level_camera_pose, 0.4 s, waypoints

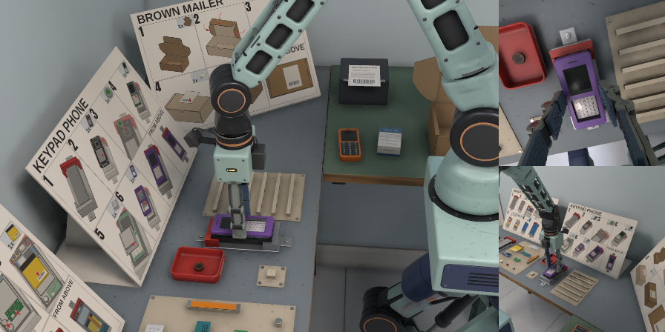R -59 810 889, 0 100 1, 13 -1 99, 51. Camera 870, -3 61 79, 100 5 0
R485702472500600501513499599051

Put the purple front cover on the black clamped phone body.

R485704472500600501514499599038
